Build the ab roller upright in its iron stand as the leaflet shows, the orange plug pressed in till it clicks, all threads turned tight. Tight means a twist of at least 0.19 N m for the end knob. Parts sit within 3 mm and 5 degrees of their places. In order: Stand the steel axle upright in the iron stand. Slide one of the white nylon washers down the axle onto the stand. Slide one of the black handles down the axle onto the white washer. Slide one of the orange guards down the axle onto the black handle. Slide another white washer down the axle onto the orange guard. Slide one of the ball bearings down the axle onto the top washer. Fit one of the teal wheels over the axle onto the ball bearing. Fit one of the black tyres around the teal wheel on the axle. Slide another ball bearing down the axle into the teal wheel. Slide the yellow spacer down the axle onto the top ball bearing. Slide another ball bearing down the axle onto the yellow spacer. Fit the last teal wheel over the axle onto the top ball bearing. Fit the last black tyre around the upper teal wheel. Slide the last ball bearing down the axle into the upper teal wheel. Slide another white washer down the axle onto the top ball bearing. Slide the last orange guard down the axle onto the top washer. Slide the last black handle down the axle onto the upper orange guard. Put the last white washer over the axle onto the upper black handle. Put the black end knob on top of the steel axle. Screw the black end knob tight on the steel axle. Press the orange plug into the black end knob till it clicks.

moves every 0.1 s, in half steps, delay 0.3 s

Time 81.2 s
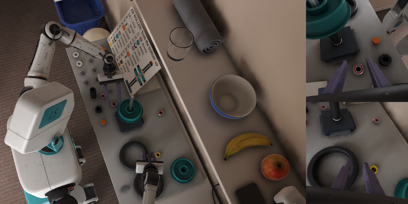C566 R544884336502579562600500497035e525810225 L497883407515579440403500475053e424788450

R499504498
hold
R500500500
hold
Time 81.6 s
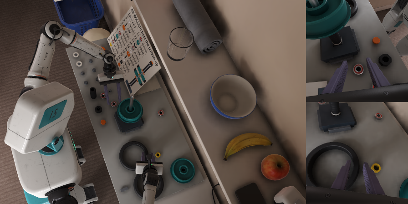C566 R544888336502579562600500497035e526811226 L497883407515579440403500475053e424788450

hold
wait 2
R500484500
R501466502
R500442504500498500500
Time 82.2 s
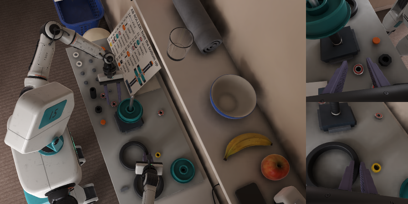C566 R543888336502579562600500497016e526811226 L497883407515579440403500475053e424788450

R494424507500496500500
R492404512500492500500
R491394519501490502500
R491390524501488502500e508456518
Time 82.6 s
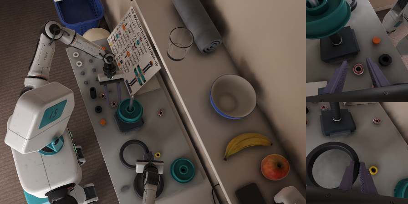C566 R543874337501579561600499499016e525807224 L497883407515579440403500475053e424788450

R491390524500488500500
R490392526500490500500
R489394534501492502500
R488394538500492500500
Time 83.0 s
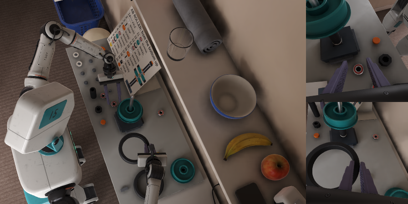C566 R541853342496579561600500507016e526798227 L497883407515579440403500475053e424788450

R486396543500494500500
R486398548500496500500e508448553
R488400551500496500500e505446557
R488402551e503450560
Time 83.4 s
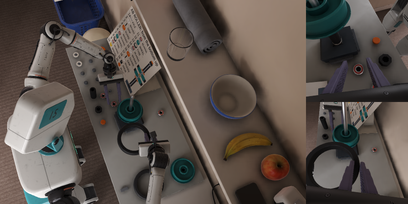C566 R538830350492579561599500513016e529789236 L497883407515579440403500475053e424788450

R487402554503498501500e498450564
R488406556
R489416564502504499500
R497452582500522500500
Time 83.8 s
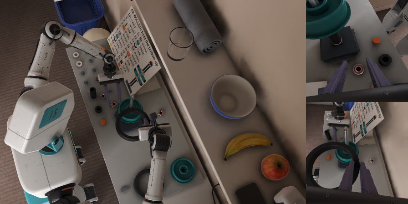C566 R536808361490579560599500515016e529777250 L497883407515579440403500475053e424788450

R505492594500538500500
R509536584502538499500
R509568559502530499500
R506590528502516499500
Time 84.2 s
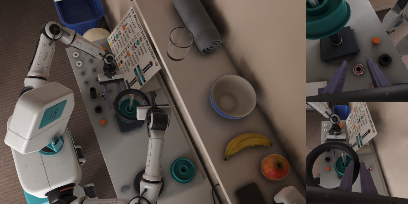C566 R534797378499580561600500501016e526768267 L497883407515579440403500475053e424788450

R503602507
R501606497e518534487
R501606497501500502500
R499602498
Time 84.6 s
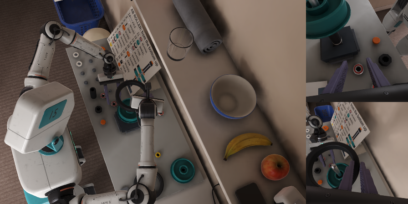C566 R536818387509579561599499487016e527771271 L497883407515579440403500475053e424788450

R499596498
R499572498
R499546498
R499520498
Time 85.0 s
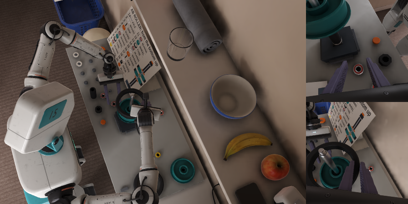C566 R536837386509579561599500486016e531779270 L497883407515579440403500475053e424788450

hold
hold
hold
hold
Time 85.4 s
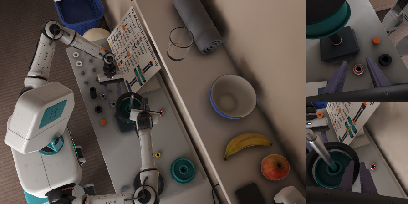C566 R536844386508579561599500487016e532781270 L497883407515579440403500475053e424788450

R498508501
R497518499
R497524499
R499522498
R500520500
R500518500
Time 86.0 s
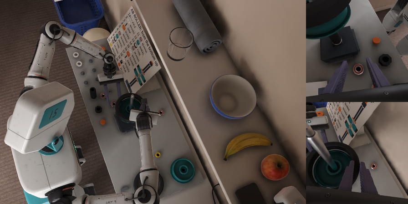C566 R535847386509579561599500487016e532783271 L497883407515579440403500475053e424788450

hold
hold
hold
hold
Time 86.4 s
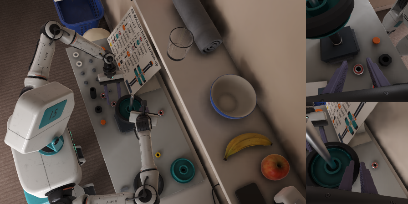C566 R535851386508579561599500487016e533784271 L497883407515579440403500475053e424788450

R500500500500500500513
hold
hold
hold
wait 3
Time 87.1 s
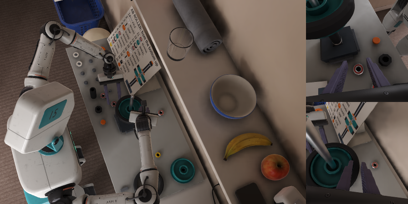C566 R535850386509579561599500487029e533784271 L497883407515579440403500475053e424788450

hold
R499488487e497488488
R498472475e496480476
R498456461e495476459
R504452455500502500524
R528470470500504500500
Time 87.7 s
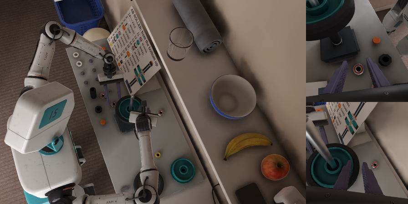C566 R535849384509579561599500487029e532782268 L497883407515579440403500475053e424788450

R555498491501506502500
R575530515501508502500
R583552533502510499500
R573572551504510498500
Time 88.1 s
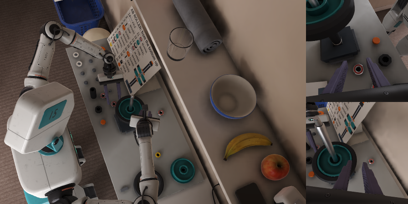C566 R541841377510579561599500484053e532781261 L497883407515579440403500475053e424788450

R557584560505508498500
R546590563504502498500
R538592562499496498500
R531594556497494499500
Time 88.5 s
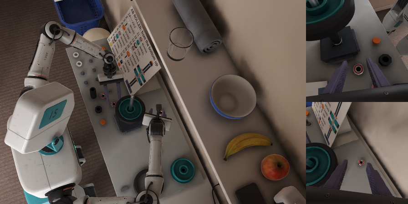C566 R555853386513578562598501478053e534792272 L497883407515579440403500475053e424788450

R523592547496492500500
R513572529497494499500
R503550512
R500524504
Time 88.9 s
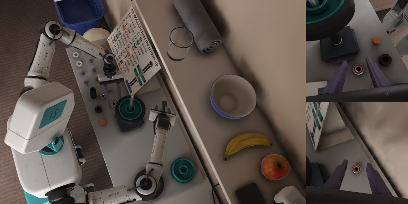C566 R564876399510579561598501482053e531808289 L497883407515579440403500475053e424788450

hold
hold
R500500500
R500502500
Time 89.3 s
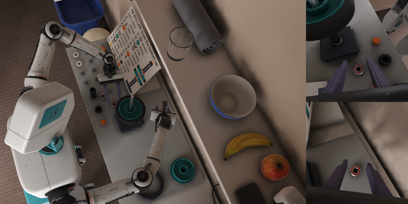C566 R564883401510579561599500483053e530813292 L497883407515579440403500475053e424788450

R500510500
R500520500
R500530500
R498536501
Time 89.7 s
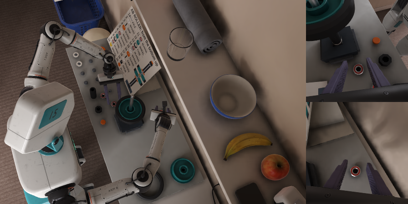C566 R564884401511579561599500483053e530813292 L497883407515579440403500475053e424788450

R498530501
R500520500500500500460
R500510500500500500460
R498504501500500500460
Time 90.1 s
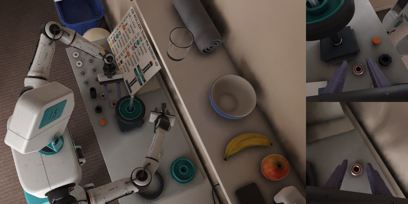C566 R564890401510579561599500483053e529817293 L497883407515579440403500475053e424788450

R500500500500500500460
hold
hold
hold
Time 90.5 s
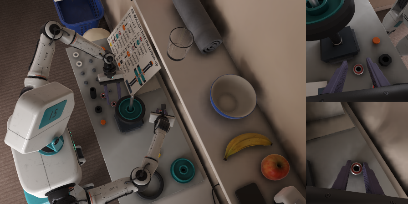C566 R564892401510579561599500483033e528818293 L497883407515579440403500475053e424788450

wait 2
R500486500
R500468500
R495444498
R486428493
R475414487500502500500e517426469
R463406481
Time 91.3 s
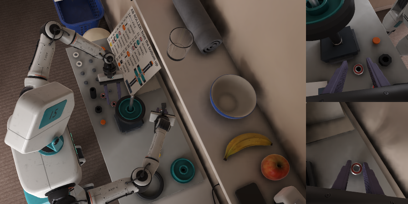C566 R563883400511579561599500483033e530814291 L497883407515579440403500475053e424788450

R457402477498502501500
R455400478498502501500
R457400477500502500500
R457402477501502502500
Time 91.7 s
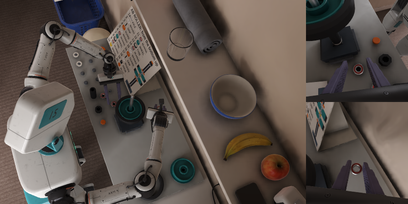C566 R556865397512579561598500481033e533797284 L497883407515579440403500475053e424788450

R455400478499504503500
R455400478
R455402478500502500500
R455402476
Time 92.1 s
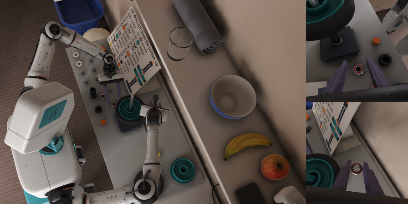C566 R547843392513579560598500478033e531782276 L497883407515579440403500475053e424788450

R456402474500502500500e476442476
R452404475
R440412483498496501500
R431424491498490501500
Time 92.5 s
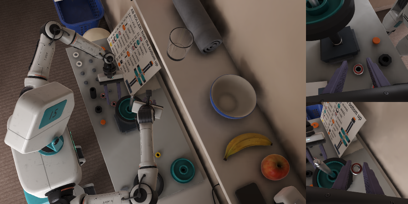C566 R536819385515578560597499476033e527770270 L497883407515579440403500475053e424788450

R433448506501486502500
R442472517501486502500
R466496526
R488512527500496500500
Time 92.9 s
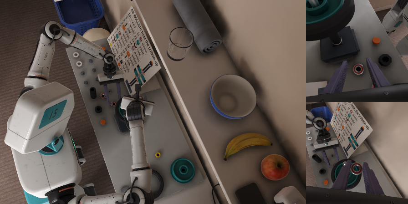C566 R523805384511579561598500482033e523762269 L497883407515579440403500475053e424788450

R499512518
hold
hold
hold
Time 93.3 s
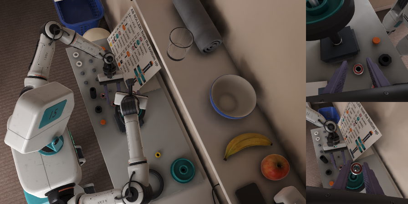C566 R518806389508579561599500487033e522762274 L497883407515579440403500475053e424788450

R500512500
R500522500
R500528500
R500532500
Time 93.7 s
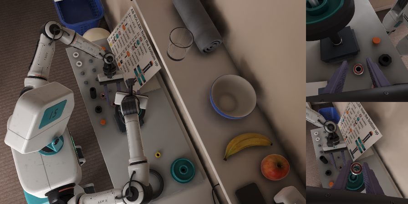C566 R518807389508579561599500487033e522763274 L497883407515579440403500475053e424788450

R500542500
R500554500
R500574500e509516500
R500596500
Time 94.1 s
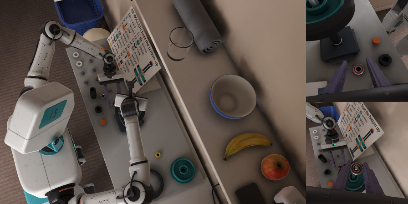C566 R518814389508579561599500487033e524765274 L497883407515579440403500475053e424788450

R500606500
R500604500
R499584498
R499562498
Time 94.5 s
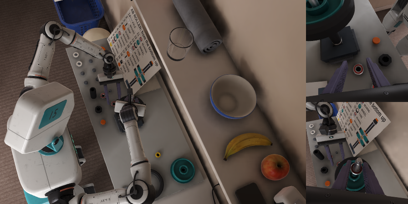C566 R518834389508579561599500487033e527771275 L497883407515579440403500475053e424788450

R500542500
R500530500
R499514498
hold
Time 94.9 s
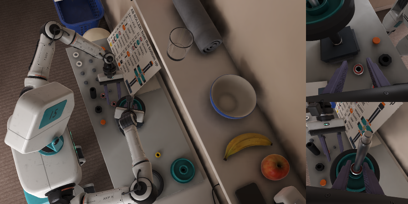C566 R518849389508579561599500487033e529777277 L497883407515579440403500475053e424788450

R500500500
Re497492503
hold
hold
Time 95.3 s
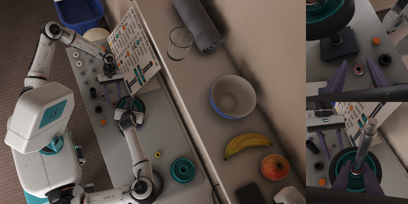C566 R518851389508579561599500487033e529777277 L497883407515579440403500475053e424788450

R500498500500500500513
hold
hold
hold
hold
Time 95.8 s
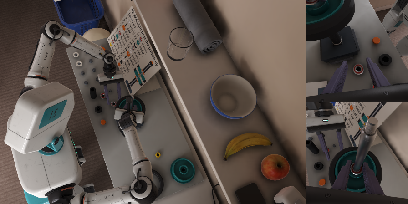C566 R518851389508579561599500487033e529776277 L497883407515579440403500475053e424788450

hold
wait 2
R500490489
R498476477
R497458460
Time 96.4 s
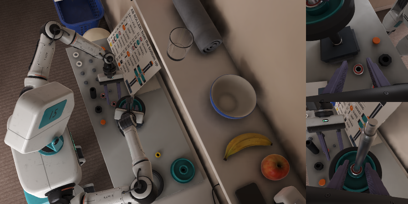C566 R518851389508579561599500487046e529776277 L497883407515579440403500475053e424788450

R499450444500502500500
R518470433
R538498428500504500500
R556526425500508500500e503522418
